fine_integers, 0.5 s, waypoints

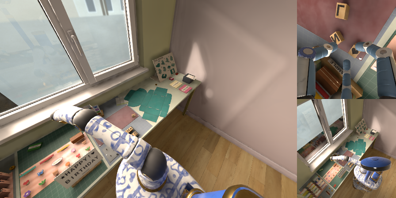R 630 102 819, -7 -43 -90, 16 88 -44, 43, tips 0 -30 147, 25 15 147, -25 15 147. Base. Head -46 44. Camera -3 92 1536, 50 -52 -69, -72 -69 0
63002,10221,81902,-2709,-30153,6969,4300,0,-2959,14672,2546,1483,14653,-2522,1520,14666,0,0,0,-8026,7671

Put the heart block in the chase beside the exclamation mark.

63062,10250,81444,-2765,-30206,6941,4295,0,-2931,14624,2466,1499,14636,-2519,1509,14671,-1,-2,1,-7966,7687
